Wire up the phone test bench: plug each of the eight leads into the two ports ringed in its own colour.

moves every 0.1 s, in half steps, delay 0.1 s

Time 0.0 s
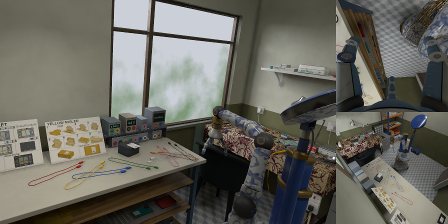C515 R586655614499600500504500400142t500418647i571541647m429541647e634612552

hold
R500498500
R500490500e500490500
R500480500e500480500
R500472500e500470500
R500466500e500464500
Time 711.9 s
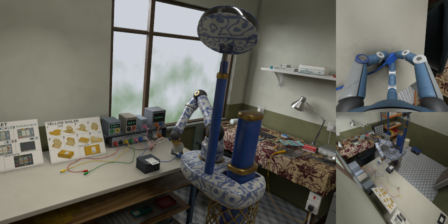C515 R540701692522578558595470504020t500483645i515509646m484510646e565585683

R500506494535500482500t500499501i501500500m501498500
R500506497537500483500
R500506497537500483500
R500506497533502484500t500498501e432570483
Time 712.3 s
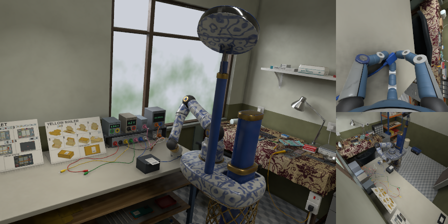C515 R539701691530557577591460495021t500482646i516510646m484511647e547596681

R500506497521500490500m500498499
hold
Ri501500500
R501502501
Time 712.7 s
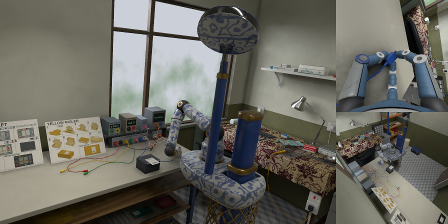C515 R539701691532545583589456489021t500482646i516510646m485511646e537605679

hold
R501500501500502500500
R501496501t500500499i498499499m501496499
Rt500504498i493496497m506492497
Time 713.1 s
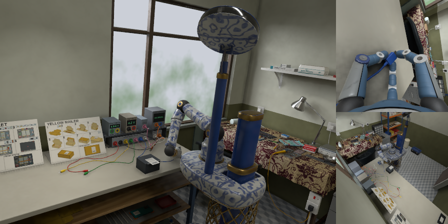C515 R539701691533545583589456489022t500481646i517510646m484511646e537605679

Rt500510495i487493493m512490493
Rt500507498i493496497m508493496
Rt500505498i499499499m504495497
Rt500507497i501501501m506493496
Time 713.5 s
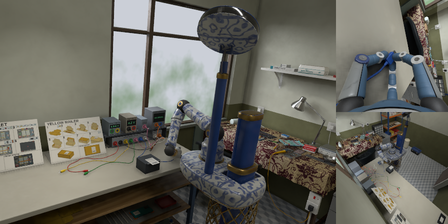C515 R539701691533545583589456489014t500482646i508505642m486510645e538605679

Rt500509496i499500500m508491495
R500496500i498499499m509490494
R500494500
R500488500
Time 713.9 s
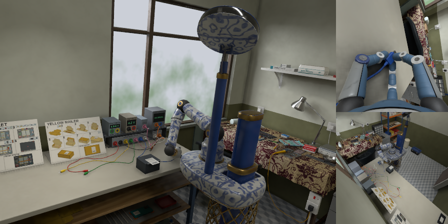C515 R539700691533545583589456489014t500482646i508505642m486510645e538604679

R500484500
R500480500
R501478499t500509496m509489494
R501476501
